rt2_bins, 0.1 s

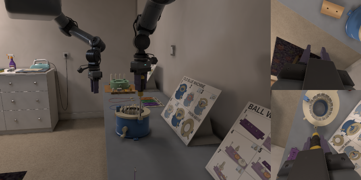R 415 -144 269, 0 0 -100, 95 31 0, 30. L 310 215 189, 0 0 -100, 0 -100 0, 36. Base. Camera -71 -932 473, 49 84 -23, 87 -50 1

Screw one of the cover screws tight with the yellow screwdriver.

0 129 128 128 129 128 87 255 128 128 128 128 128 128 157 128 128 128
